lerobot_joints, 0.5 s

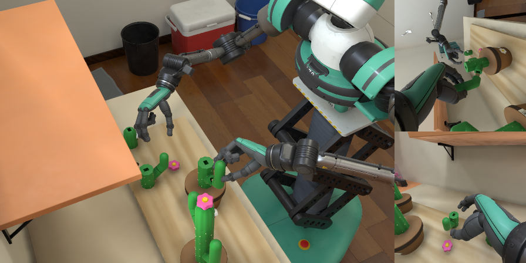R joints 37 30 -25 105 49 -55 36, 591 -67 161, 13 63 -76, 97 8 24, 60, tips 15 9 125, 24 85 126, 7 84 126, -9 40 66, -21 39 60. L joints 76 83 -67 125 103 -30 -85, 514 189 236, 82 -10 -56, 13 99 1, 19, tips 16 -31 124, 20 -65 125, 2 -65 127, -10 -40 66, -21 -39 59. Torso joints 240. Base. Camera 883 805 1152, -30 -61 -73, -90 43 0
{"right_j1.pos": 37.4, "right_j2.pos": 29.6, "right_j3.pos": -24.7, "right_j4.pos": 104.5, "right_j5.pos": 49.1, "right_j6.pos": -55.1, "right_j7.pos": 36.1, "right_grip.pos": 62, "right_thumb_x.pos": 15.2, "right_thumb_y.pos": 9.4, "right_thumb_z.pos": 124.6, "right_index_x.pos": 23.6, "right_index_y.pos": 84.7, "right_index_z.pos": 125.6, "right_middle_x.pos": 6.6, "right_middle_y.pos": 84.1, "right_middle_z.pos": 125.6, "right_ring_x.pos": -9.5, "right_ring_y.pos": 40.1, "right_ring_z.pos": 66.1, "right_little_x.pos": -20.9, "right_little_y.pos": 38.9, "right_little_z.pos": 59.6, "left_j1.pos": 75.7, "left_j2.pos": 82.6, "left_j3.pos": -67.3, "left_j4.pos": 124.8, "left_j5.pos": 102.7, "left_j6.pos": -30.5, "left_j7.pos": -84.7, "left_grip.pos": 20, "left_thumb_x.pos": 16.3, "left_thumb_y.pos": -30.7, "left_thumb_z.pos": 124.4, "left_index_x.pos": 20.3, "left_index_y.pos": -65.0, "left_index_z.pos": 125.3, "left_middle_x.pos": 2.0, "left_middle_y.pos": -65.0, "left_middle_z.pos": 127.3, "left_ring_x.pos": -9.8, "left_ring_y.pos": -39.8, "left_ring_z.pos": 66.1, "left_little_x.pos": -21.0, "left_little_y.pos": -39.2, "left_little_z.pos": 59.3, "t1.pos": 240.4, "forward.pos": 0.0, "left.pos": 0.0, "turn_left.pos": 0.0}

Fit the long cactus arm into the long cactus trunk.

{"right_j1.pos": 37.4, "right_j2.pos": 29.6, "right_j3.pos": -24.7, "right_j4.pos": 104.5, "right_j5.pos": 49.2, "right_j6.pos": -55.1, "right_j7.pos": 36.0, "right_grip.pos": 63, "right_thumb_x.pos": 15.4, "right_thumb_y.pos": 9.2, "right_thumb_z.pos": 124.7, "right_index_x.pos": 22.9, "right_index_y.pos": 84.7, "right_index_z.pos": 125.5, "right_middle_x.pos": 6.2, "right_middle_y.pos": 84.6, "right_middle_z.pos": 125.6, "right_ring_x.pos": -9.5, "right_ring_y.pos": 40.0, "right_ring_z.pos": 66.1, "right_little_x.pos": -21.4, "right_little_y.pos": 38.9, "right_little_z.pos": 59.5, "left_j1.pos": 75.4, "left_j2.pos": 82.0, "left_j3.pos": -67.5, "left_j4.pos": 124.8, "left_j5.pos": 102.4, "left_j6.pos": -30.2, "left_j7.pos": -84.8, "left_grip.pos": 5, "left_thumb_x.pos": 15.8, "left_thumb_y.pos": -47.9, "left_thumb_z.pos": 118.8, "left_index_x.pos": 20.3, "left_index_y.pos": -57.8, "left_index_z.pos": 123.5, "left_middle_x.pos": 3.3, "left_middle_y.pos": -55.3, "left_middle_z.pos": 124.0, "left_ring_x.pos": -9.9, "left_ring_y.pos": -39.9, "left_ring_z.pos": 66.3, "left_little_x.pos": -21.5, "left_little_y.pos": -39.1, "left_little_z.pos": 58.9, "t1.pos": 240.4, "forward.pos": 0.1, "left.pos": 0.2, "turn_left.pos": 0.0}
